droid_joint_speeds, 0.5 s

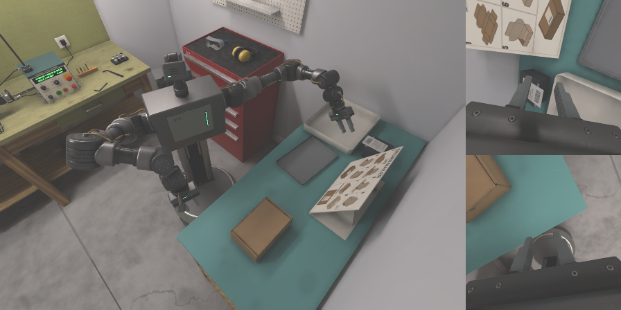R joints 129 24 -119 114 -56 22 1, 499 -141 191, 11 14 -98, 1 -99 -14, 35. L joints 88 101 -74 95 -60 -6 -173, 439 740 181, 66 20 -72, -70 -19 -69, 40. Torso joints 659. Base. Camera 987 -145 1098, -57 24 -79, 42 91 -3

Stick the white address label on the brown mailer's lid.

[0.01, 0.00, 0.00, 0.00, 0.00, 0.01, 0.00, 0.68, -0.80, 0.07, 0.49, -0.16, 0.32, 0.22, 0.00, 0.63, -0.003, 0.000, 0.000, 0.000]
